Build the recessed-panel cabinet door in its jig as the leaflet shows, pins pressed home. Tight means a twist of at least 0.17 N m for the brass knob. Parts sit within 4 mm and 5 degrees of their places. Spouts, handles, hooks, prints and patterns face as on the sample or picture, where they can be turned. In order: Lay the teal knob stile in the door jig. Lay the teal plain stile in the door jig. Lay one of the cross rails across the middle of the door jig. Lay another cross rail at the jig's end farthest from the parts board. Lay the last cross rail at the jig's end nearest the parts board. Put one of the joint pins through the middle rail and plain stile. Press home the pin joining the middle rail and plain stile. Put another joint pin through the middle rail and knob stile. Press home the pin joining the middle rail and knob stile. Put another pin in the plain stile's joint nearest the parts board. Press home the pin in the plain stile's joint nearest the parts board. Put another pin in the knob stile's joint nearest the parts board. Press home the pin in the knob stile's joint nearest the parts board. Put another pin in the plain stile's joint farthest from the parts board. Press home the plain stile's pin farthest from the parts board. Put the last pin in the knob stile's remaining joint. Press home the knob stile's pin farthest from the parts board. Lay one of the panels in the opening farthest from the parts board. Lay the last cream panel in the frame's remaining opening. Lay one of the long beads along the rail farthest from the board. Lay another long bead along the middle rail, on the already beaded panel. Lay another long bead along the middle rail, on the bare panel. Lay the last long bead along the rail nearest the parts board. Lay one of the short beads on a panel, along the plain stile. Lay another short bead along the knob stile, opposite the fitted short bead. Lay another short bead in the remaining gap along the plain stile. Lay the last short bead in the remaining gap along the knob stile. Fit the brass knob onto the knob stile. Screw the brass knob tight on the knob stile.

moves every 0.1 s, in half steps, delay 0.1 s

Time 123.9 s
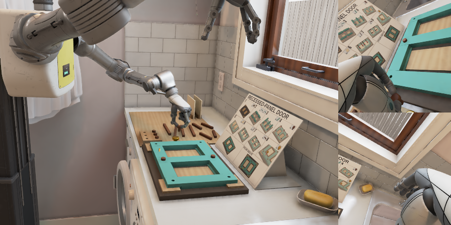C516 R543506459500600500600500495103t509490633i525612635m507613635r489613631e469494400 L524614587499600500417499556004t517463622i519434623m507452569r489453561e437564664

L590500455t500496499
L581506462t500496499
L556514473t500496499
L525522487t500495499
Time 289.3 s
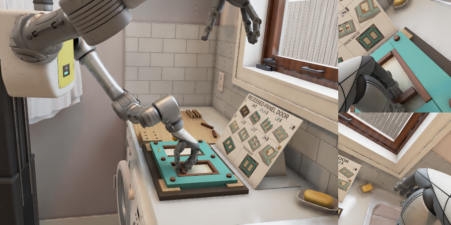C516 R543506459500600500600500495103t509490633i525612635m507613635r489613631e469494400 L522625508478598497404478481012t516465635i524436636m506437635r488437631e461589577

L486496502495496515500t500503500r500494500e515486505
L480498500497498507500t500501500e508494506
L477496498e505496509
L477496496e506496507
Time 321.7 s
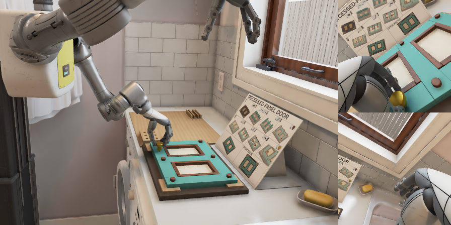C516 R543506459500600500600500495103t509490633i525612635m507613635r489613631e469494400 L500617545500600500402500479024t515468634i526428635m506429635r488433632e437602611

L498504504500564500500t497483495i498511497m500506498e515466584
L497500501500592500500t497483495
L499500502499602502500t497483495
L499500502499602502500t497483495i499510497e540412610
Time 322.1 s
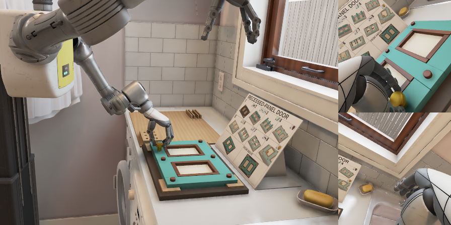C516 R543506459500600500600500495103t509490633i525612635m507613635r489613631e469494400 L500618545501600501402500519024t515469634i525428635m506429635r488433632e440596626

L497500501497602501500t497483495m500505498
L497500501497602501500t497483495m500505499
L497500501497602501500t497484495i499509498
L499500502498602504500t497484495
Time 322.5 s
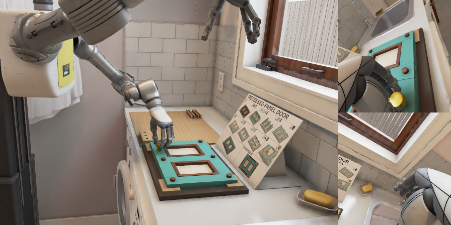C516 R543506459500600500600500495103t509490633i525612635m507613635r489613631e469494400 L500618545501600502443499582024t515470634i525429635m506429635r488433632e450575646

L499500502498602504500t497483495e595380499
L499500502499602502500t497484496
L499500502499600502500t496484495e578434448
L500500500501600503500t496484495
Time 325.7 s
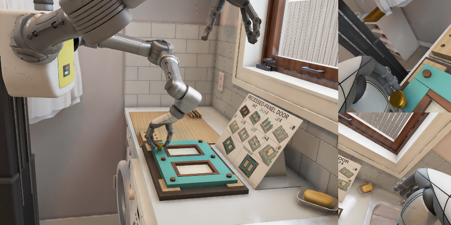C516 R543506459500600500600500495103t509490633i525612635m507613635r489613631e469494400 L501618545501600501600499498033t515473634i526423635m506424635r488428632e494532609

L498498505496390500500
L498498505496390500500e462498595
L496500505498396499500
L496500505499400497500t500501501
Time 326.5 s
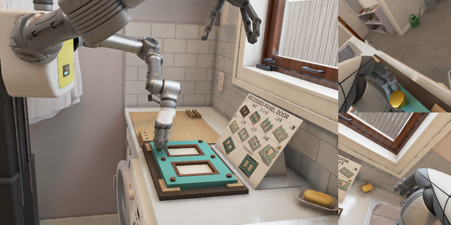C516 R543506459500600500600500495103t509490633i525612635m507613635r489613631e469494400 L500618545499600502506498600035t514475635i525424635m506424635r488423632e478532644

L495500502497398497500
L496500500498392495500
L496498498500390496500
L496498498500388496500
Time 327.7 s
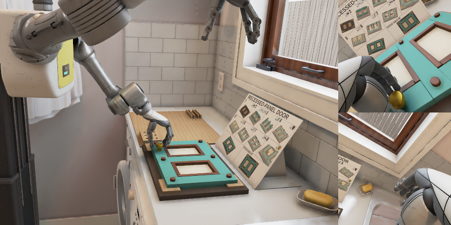C516 R543506459500600500600500495103t509490633i525612635m507613635r489613631e469494400 L500618545500600500402500478035t514475635i525424635m506424635r488423632e446595619

Lt501494500i500504500m500504500r500505500
Lt501494500i500505500m500505500r500506500
L497498501t501494500i500505500m500505500r500506500
Lt500499500i500501500m500501500r500505500
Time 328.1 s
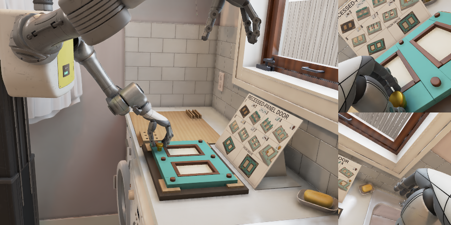C516 R543506459500600500600500495103t509490633i525612635m507613635r489613631e469494400 L500618545500600500402500478028t515471635i525427636m506427636r488428632e446595619

Lt501493498i499504499m500502499
Lt501487496i499507498m500504498
Lt501483495i499509497m500505498
Lt501486496
L499498502500534500500t501489498i499507499r500501500e513474545
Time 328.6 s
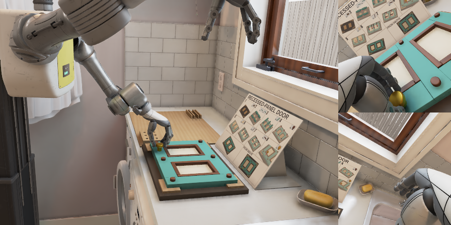C516 R543506459500600500600500495103t509490633i525612635m507613635r489613631e469494400 L500618545500600500402500479025t515469634i525427635m506427635r488432632e446595619

L499498502500578500500t501490498i499507499
L498498504499604502500t501489497e525416621
L498500504497612501500t501486496i499507498
L498500504497612501500t501485496i499508498
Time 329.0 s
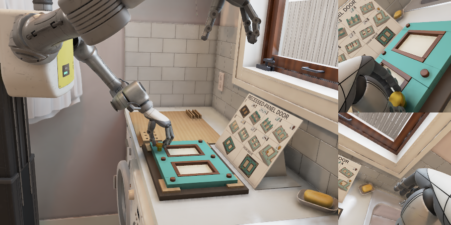C516 R543506459500600500600500495103t509490633i525612635m507613635r489613631e469494400 L500618545500600502404500526025t515469634i525428636m506427635r488433632e450585635

L498498504499610502500t501483496m500505499e557372574
L499500502499612502500t501484496i499509498
L499500502497612503500t501484496
L499498502497604503500t501484495
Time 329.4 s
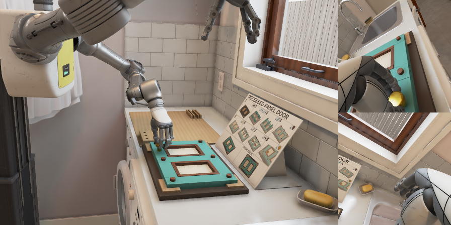C516 R543506459500600500600500495103t509490633i525612635m507613635r489613631e469494400 L500618545501600502456498590025t515469634i525428635m506428635r488433632e462558650

L502500501499592502500t501484495e591370449
L504500502501588503500t501484495
L502498501502594501500t501484495m500505498
L501498498499602502500t500485496
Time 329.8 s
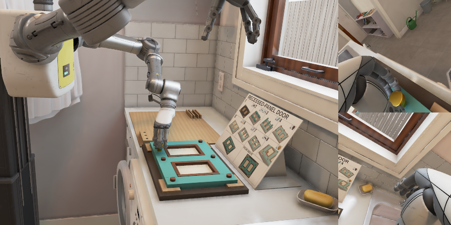C516 R543506459500600500600500495103t509490633i525612635m507613635r489613631e469494400 L500618546501600501527499596025t515468634i525427636m506427636r488433632e480531643

L499498497501606503500t500485496
L497498497501610503500t500485496
L497498497502612501500t500485495e541508394
L495498496502612501500t500485496
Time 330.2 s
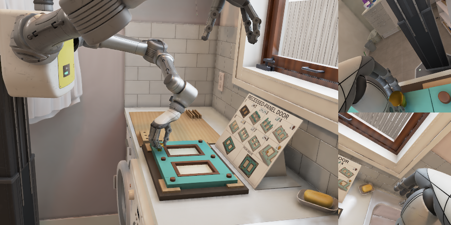C516 R544506459500600500600500495103t509490633i525612635m507613635r489613631e469494400 L501618546501600500587500549025t515469634i525428636m506427635r488433632e488533626

L495498496503612499500t500485496e529498397
L495498498503612499500t500484496
L495498498503612499500t500484496e517488418
L495498498502612501500t500484496
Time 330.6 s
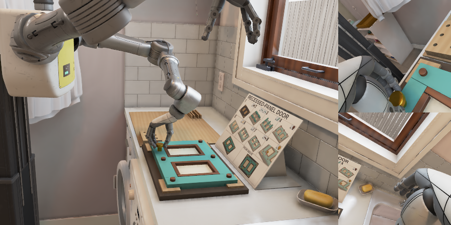C516 R543506459500600500600500495103t509490633i525612635m507613635r489613631e469494400 L501618545500600499595499468025t515469634i525428636m506427635r488433632e494532606

L495498498502612501500t500484496e509486441
L494498499503604499500t500484495
L494498499501566498500t500485495
Lt500485495
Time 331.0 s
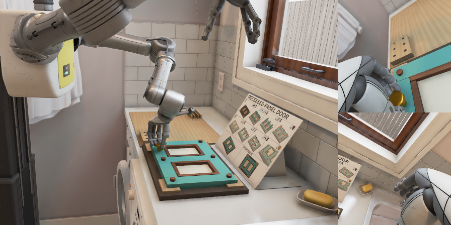C516 R543506459500600500600500495103t509490633i525612635m507613635r489613631e469494400 L500618545500600500542500409025t515469634i525428636m506427635r488433632e497529595

L497498501500504500500t500485496
Lt500485496
L496496500t500489497i499507498m500504499
Lt500496499i500502499m500501499
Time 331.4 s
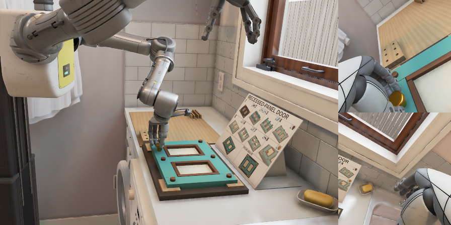C516 R543506459500600500600500495103t509490633i525612635m507613635r489613631e469494400 L500618545500600500532500405025t515469634i525427636m506427635r488433632e497528594

L497498501500496500500t500501500i500499500m500499500
L497498501500492500500r500499500
L497498503500482500500t500501500r500498500
L497498503498446499500t500501500i500499500m500499500
L499498502498410499500t500503500i500497500m500497500r500496500e496516524
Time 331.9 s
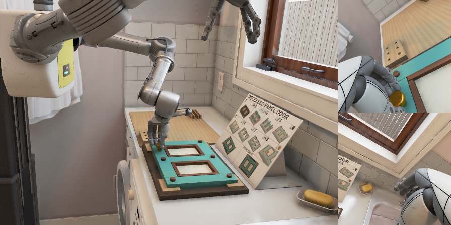C516 R543506459500600500600500495103t509490633i525612635m507613635r489613631e469494400 L500618544500600501539500408028t515470634i526426636m506426635r488432632e497529595

L501498503500394500500t499503500i500496500
L500500504500392500500m500499500r500497500
L498500504498392499500t500502500i499500500r500496500e487514564
L498498505498390499500r500494500
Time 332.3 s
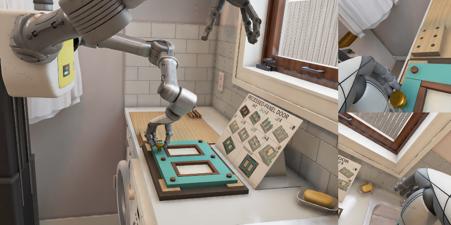C516 R543506459500600500600500495103t509490633i525612635m507613635r489613631e469494400 L501618544501600501591500458034t515473634i526422636m506423635r488428632e495532604

L498496505498392499500e477506586
L498498505497392501500i500501500r500498500
L497500503497392501500e463504593
L498498504498392499500
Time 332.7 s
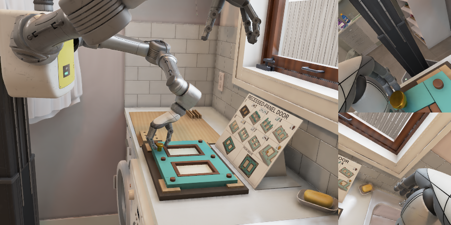C516 R543506459500600500600500495103t509490633i525612635m507613635r489613631e469494400 L501618545500600501592499538034t514474634i525423636m506423635r488423632e490533622

L498500505499396497500e460486583
L496500505497398497500
L495498502496404498500e451518570
L491498500496410498500i500501499e423590569
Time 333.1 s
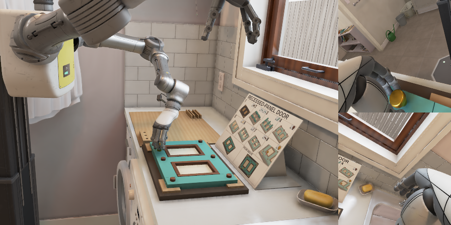C516 R543506459500600500600500495103t509490633i525612635m507613635r489613631e469494400 L501619546500600502536498593035t514474634i525423636m506423635r488423632e482530640

L491498500497408497500e405636556
L493500501497398497500e399650529
L496500500497392497500
L496498498498390495500
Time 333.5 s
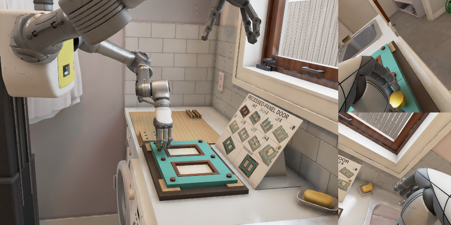C516 R543506459500600500600500495103t509490633i525612635m507613635r489613631e469494400 L500618546498600501466498594034t514474634i525424635m506424635r488423632e464554651

L496498498500390496500
L497498497502390496500
L497498497502390496500e471600388
L497498497502392496500
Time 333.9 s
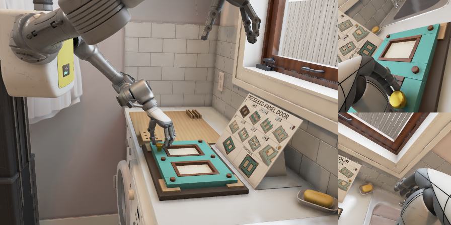C516 R543506459500600500600500495103t509490633i525612635m507613635r489613631e469494400 L500618546499600499408499539034t514474634i525424635m506424635r488423632e449582639

L495498498503412497500
L494498499503454497500
L496498500
hold
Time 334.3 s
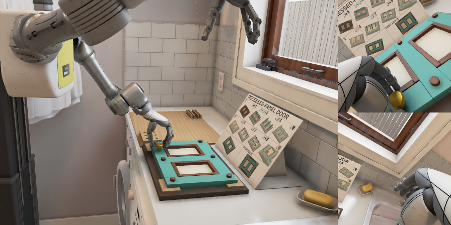C516 R543506459500600500600500495103t509490633i525612635m507613635r489613631e469494400 L500618545500600499402500479034t514474634i525424635m506424635r488423632e445596619

hold
hold
hold
Lt500497500i500502500m500503500r500504500
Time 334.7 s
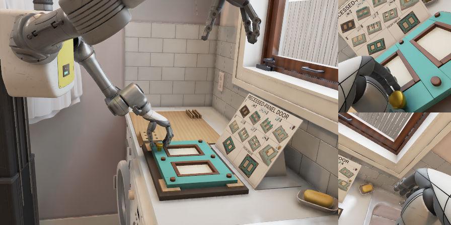C516 R543506459500600500600500495103t509490633i525612635m507613635r489613631e469494400 L500619545501600500402501478034t514474634i525424635m506424635r488423632e445596618

Lt501495500i500504500m500505500r500506500
Lm500505500r500506500
Lt501496500i500504500m500500499r500506500
Lt500499499i499500500m500501499r500503500
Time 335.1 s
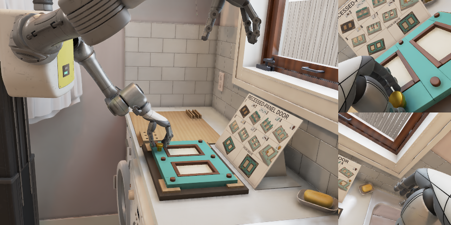C516 R543506459500600500600500495103t509490633i525612635m507613635r489613631e469494400 L500619545501600500402501479028t515471634i525427635m506426636r488429632e445596618

Lt500493498i499503499m500503499
Lt501489497i499505499m500505499
Lt501490498m500504499
L498500504500520500500t500491498m500504499e511482529
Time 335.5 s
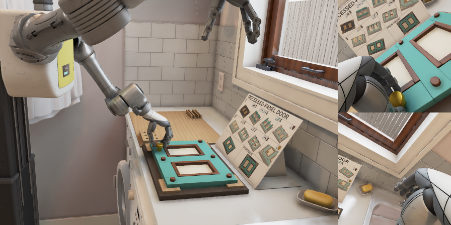C516 R543506459500600500600500495103t509490633i525612635m507613635r489613631e469494400 L500619545501600500402501479026t515469634i525427635m506427635r488432632e445596618

L498500504500564500500t500491498
L498500504499598502500t500490498i500506499
L498500504499610502500t500488497i500506498m500504499e531406617
L498500504499612502500t501487497i499507498m500505499
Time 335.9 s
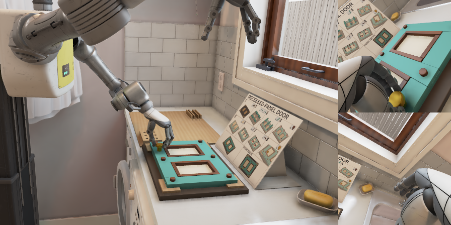C516 R543506459500600500600500495103t509490633i525612635m507613635r489613631e469494400 L500619545500600501405500530025t515469634i525428635m506427635r488432632e448588632

L499500502499612502500t501486496i499507498
L499500502499612502500t500486496
L499500502497612503500t500486496
L499500502497608503500t500486496
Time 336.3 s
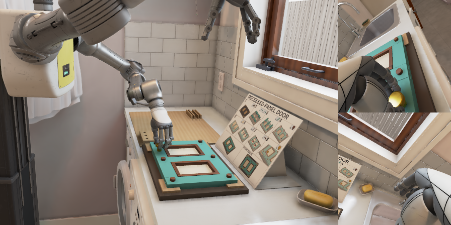C516 R543506459500600500600500495103t509490633i525612635m507613635r489613631e469494400 L500619545501600502460498591025t515469634i525428635m506428635r488432632e459562650

L501500503498600504500t500486496
L504500502501592503500t500486496
L502498501501596503500t500486496
L500498500501604503500t500487496
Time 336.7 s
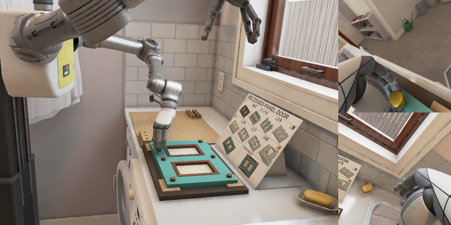C516 R543506459500600500600500495103t509490633i525612635m507613635r489613631e469494400 L500619546501600501532498595025t515469634i525427635m506427635r488432632e478533644

L499498497499608502500t500487496
L499498497501610503500t500487496
L497498497501612503500t500487496e540508395
L495498496502612501500t500487496
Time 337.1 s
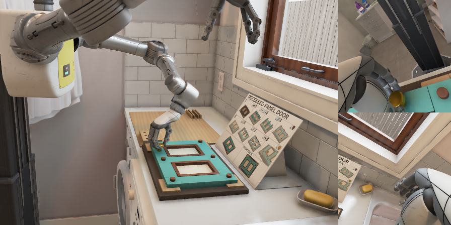C516 R544506459500600500600500495103t509490633i525612635m507613635r489613631e469494400 L501619545501600499591500541025t515469633i525428635m506427635r488432632e488534627

L495498496503612499500t500487496e531494398
L495498496503612499500t500486496
L495498498503612499500t500486496e519488414
L495498498503612499500t500487497
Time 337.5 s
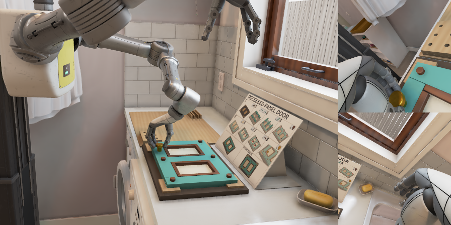C516 R543506459500600500600500495103t509490633i525612635m507613635r489613631e469494400 L500619545500600499592500460025t515469633i525428635m506428635r488432632e494533607

L496498498503612499500t500487497
L494498499503606499500t500487497e507480459
L494498499503570499500t499487497i499508498
L496498500500526500500t499487496
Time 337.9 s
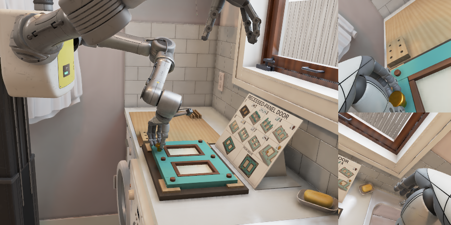C516 R543506459500600500600500495103t509490633i525612635m507613635r489613631e469494400 L500619545500600500537500407025t515469634i525427635m506427636r488432632e496530596

Lt499487496m500505498
Lt499487496
Lt499490497i499506498m500504498
Lt500496499i500502499m500501499
L496498500500496500500t500501500i500499500m500500501
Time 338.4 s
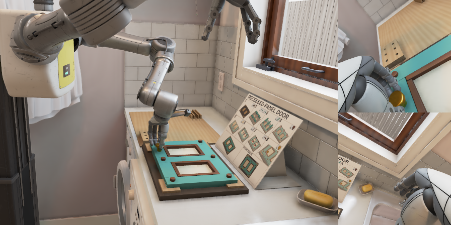C516 R543506459500600500600500495103t509490633i525612635m507613635r489613631e469494400 L500619545500600500532500405025t515469634i525427635m506427635r488432632e497529595

L496498500500492500500m500499500r500499500
L497498501500484500500t500501500i500499500m500499500r500498500
L499498502500450500500t500501500r500498500
L499498502500414500500t500503500i500498500m500498500r500497500
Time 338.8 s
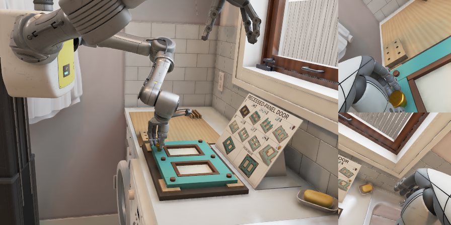C516 R543506459500600500600500495103t509490633i525612635m507613635r489613631e469494400 L500619544500600500538500408028t515470634i526425635m506426636r488431632e497529595

L498498504498396499500m500498500e493518541
L500500504498392499500i499498500
L500498504500392500500t500501500i499500500r500497500
L498498505500390500500t500501500r500495500e482512575
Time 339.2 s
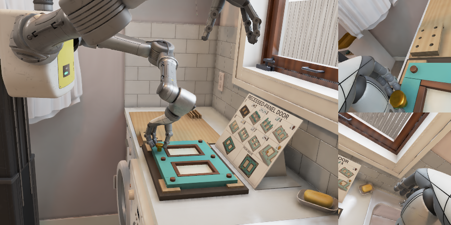C516 R543506459500600500600500495103t509490633i525612635m507613635r489613631e469494400 L500619544501600500590500456033t515473634i525423635m506424636r488428632e495533604

L498498505498390499500t500502500
L498498504498392499500e470504592
L498498505498392499500
L498498505496392498500e457498595
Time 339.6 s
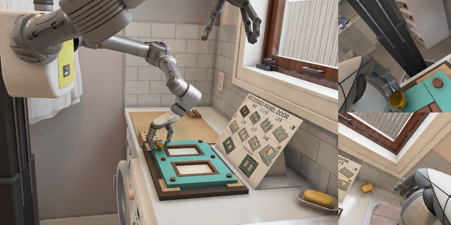C516 R543506459500600500600500495103t509490633i525612635m507613635r489613631e469494400 L500619545500600502593499536034t515474634i525424635m506424636r488423632e490534621

L498500505496394498500t500500501
L496500505498398499500
L495500502496404498500e455510565
L492498499496410498500e427580566
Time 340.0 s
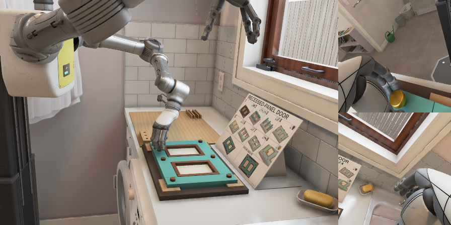C516 R543506459500600500600500495103t509490633i525612635m507613635r489613631e469494400 L501619546500600502538498592035t514475634i525424635m506424636r488423632e481533640

L490498498497408497500e406634554
L492500503500400496500e399648529
L495498502498394495500
L496496498498390495500
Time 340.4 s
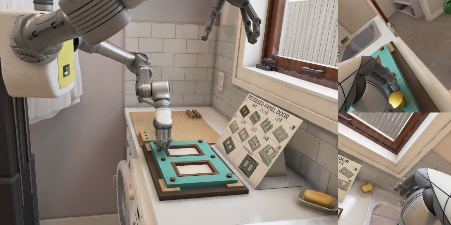C516 R543506459500600500600500495103t509490633i525612635m507613635r489613631e469494400 L500619545499600502468498595035t514475635i525424635m506424636r488423632e463555650

L497498497500390496500
L497498497500390496500
L497498497502390496500e465600392
L496498498503390497500
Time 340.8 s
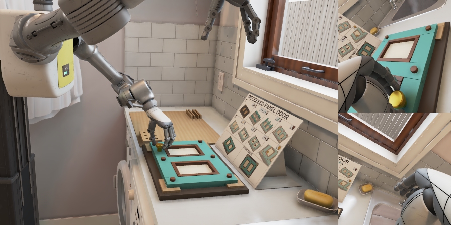C516 R543506459500600500600500495103t509490633i525612635m507613635r489613631e469494400 L500619545499600499409499541035t514475635i525424635m506424636r488423632e448583639

L496496498503408497500
L496496498503450497500
hold
hold
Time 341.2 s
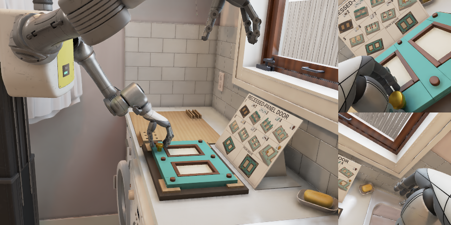C516 R543506459500600500600500495103t509490633i525612635m507613635r489613631e469494400 L500619545500600500402500479035t514475635i525424635m506424636r488423632e443597617

hold
hold
Lt500498500m500501500r500502500
Lt501495500i500504500m500505500r500506500
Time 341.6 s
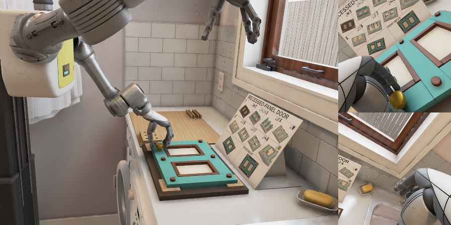C516 R543506459500600500600500495103t509490633i525612635m507613635r489613631e469494400 L500619545500600501402500478035t514475635i525424635m506424636r488423632e444597617

Lt501494500
L497498503t501494500i500504500m500505500r500506499
Lt500499499i501500500m500501499
Lt500493498i500503499m500503499r500503500
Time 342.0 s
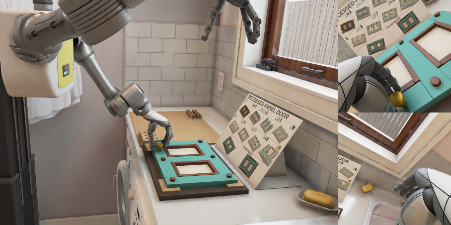C516 R543506459500600500600500495103t509490633i525612635m507613635r489613631e469494400 L500619545500600501402500478027t515470635i525426635m506427636r488429632e444597617

Lt501487496i499506498m500505498
Lt501484496i499508498m500506498
L497498501498504499500t501485496
L499498502498538499500t500490498i499506499m500505499e514474552
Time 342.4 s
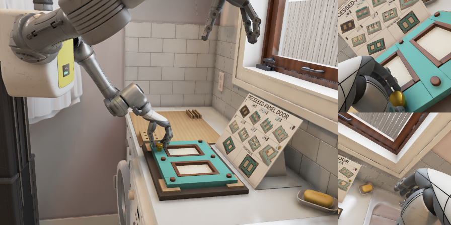C516 R543506459500600500600500495103t509490633i525612635m507613635r489613631e469494400 L499619545500600501402500479025t515469634i525427635m506427636r488432632e444597617

L498498504500582500500t500491498i499505499
L500498504499604502500t500490497i499505499e529418621
L500500504499610502500t501488496i499506498m500505498
L498498504499612502500t501486496i499507498
